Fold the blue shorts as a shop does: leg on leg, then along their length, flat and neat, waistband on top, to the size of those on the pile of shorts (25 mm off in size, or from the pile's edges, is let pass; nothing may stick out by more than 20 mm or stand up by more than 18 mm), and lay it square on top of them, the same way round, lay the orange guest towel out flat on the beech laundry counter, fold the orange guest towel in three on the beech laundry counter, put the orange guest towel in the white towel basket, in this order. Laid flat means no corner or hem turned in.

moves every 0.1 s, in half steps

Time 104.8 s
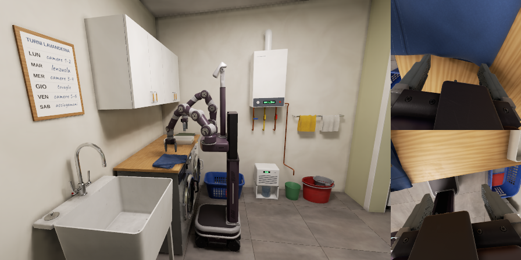C511 R470593725500600500516500599094e526498708 L435638673500600498402500520092e473528647

L502502507
hold
hold
hold
hold
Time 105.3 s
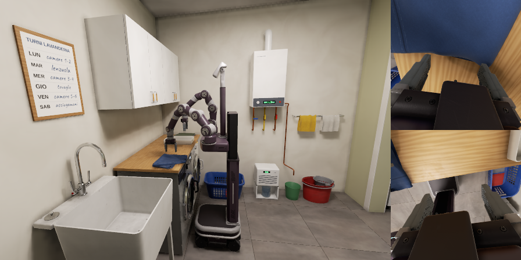C511 R470593725500600500516500599094e526498708 L435638673500600500402500520092e472529647

hold
L500496497
hold
L501498499
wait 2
L493514499
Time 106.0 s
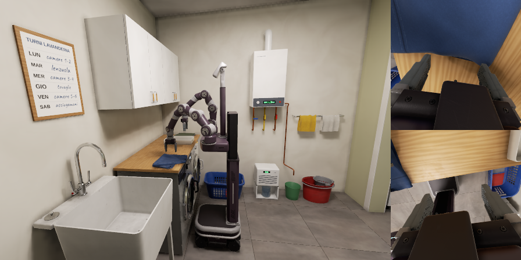C511 R470593725500600500516500599094e526498708 L435638673500600500402500520092e472529647

L484528499
L480536498
L483532498
L490520499
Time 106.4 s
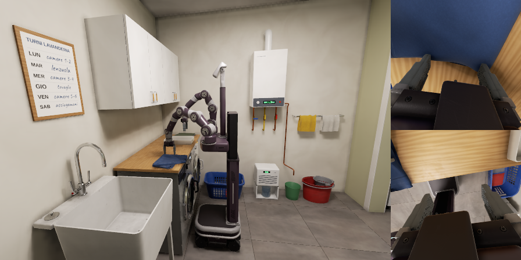C511 R470593725500600500516500599094e526498708 L431645673501600500402501520092e468535648

hold
hold
L503498497
hold
